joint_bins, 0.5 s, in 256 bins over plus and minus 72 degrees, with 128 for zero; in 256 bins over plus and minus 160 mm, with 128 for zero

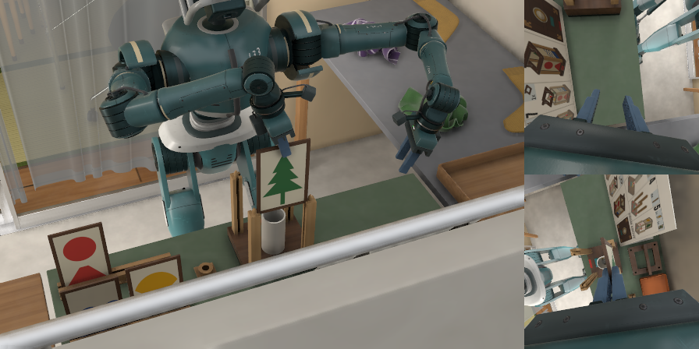R joints 110 17 -77 79 -67 96 -20, 459 2 393, 0 28 -96, 100 -3 0, 4. L joints 104 79 -103 103 -68 89 -86, 384 361 188, -12 -32 -94, -94 34 0, 42. Torso joints 375. Base. Camera 1559 -474 1378, -70 27 -66, 36 93 0

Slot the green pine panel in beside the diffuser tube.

116 134 119 144 120 112 131 0 128 128 128 128 128 128 128 98 128 128 128 128
